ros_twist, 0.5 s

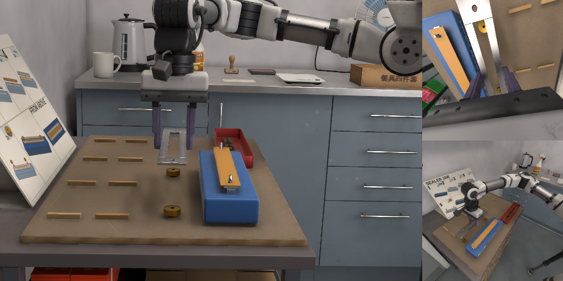R 628 367 113, 0 0 -100, 95 31 0, 44. Base. Camera 316 1295 349, 25 -94 -23, -96 -26 4

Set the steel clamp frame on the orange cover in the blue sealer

twist: {linear: {x: -0.145, y: -0.075, z: -0.015}, angular: {x: 0.01, y: -0.01, z: 0.00}}
gripper: {position: 0.037}
cmd_vel: {linear: {x: 0.000, y: 0.000}, angular: {z: 0.000}}
